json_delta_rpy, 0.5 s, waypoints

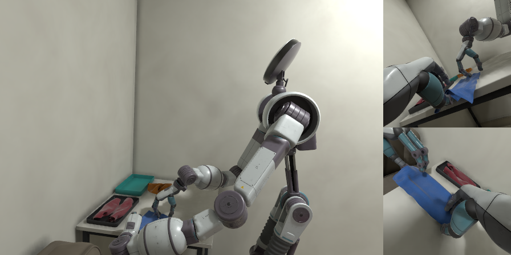R 595 105 25, -3 -1 -100, 100 8 -3, 42, tips 21 27 153, 30 89 155, 5 89 154. L 677 295 35, 17 -76 -62, -15 60 -78, 31, tips 22 -32 153, 30 -84 154, 6 -83 154. Base. Camera 266 1400 704, 16 -98 -14, -98 -17 6

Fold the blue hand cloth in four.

{"right": {"thumb": {"thumb_x": 0.2, "thumb_y": -0.3, "thumb_z": 0.0}, "index": {"index_x": 0.0, "index_y": 0.1, "index_z": 0.0}, "middle": {"middle_x": 0.0, "middle_y": 0.1, "middle_z": 0.0}}, "left": {"position": {"x": -1.5, "y": 3.2, "z": -5.3}, "rotation": {"roll": -0.1, "pitch": 0.0, "yaw": 0.0}, "grip": 0.13, "thumb": {"thumb_x": 0.1, "thumb_y": -8.3, "thumb_z": 0.1}, "index": {"index_x": 0.0, "index_y": 7.6, "index_z": 0.0}, "middle": {"middle_x": 0.0, "middle_y": 9.5, "middle_z": 0.0}}, "base": {"forward": 0.0, "left": 0.1, "turn_left": 0.0}}
